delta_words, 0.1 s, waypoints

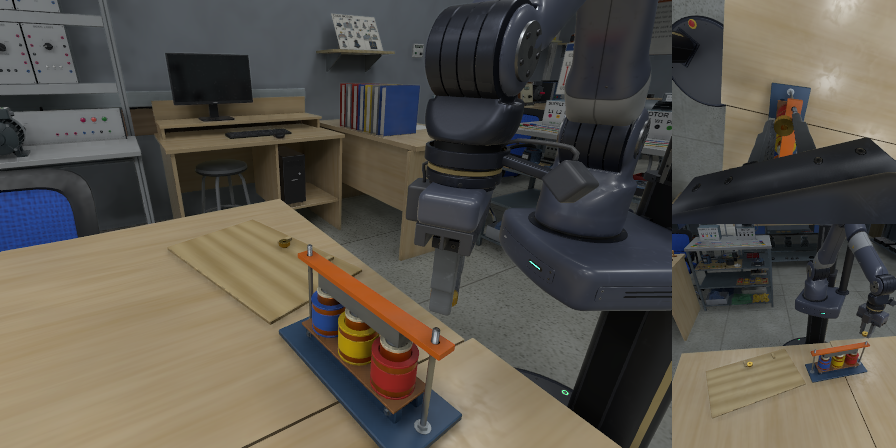R 114 209 314, 0 100 0, -48 0 -88, 26. Base. Camera 1160, 0 39 92, 100 -1 0

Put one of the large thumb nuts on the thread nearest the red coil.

R right 4 down 10 near 8 ccw 26 close 8 B500500500
